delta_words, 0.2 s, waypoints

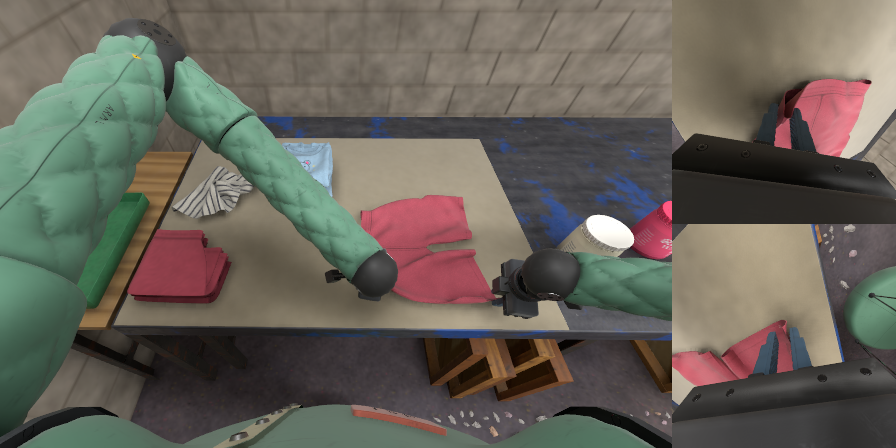R 381 657 293, 5 97 23, -17 24 -96, 18. L 87 656 354, 10 88 46, 15 -47 87, 18. Base. Head 0 52. Camera 1522, 0 79 62, 100 0 0

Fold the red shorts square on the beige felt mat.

R up 14 near 4 L left 2 up 17 near 10 B500500500
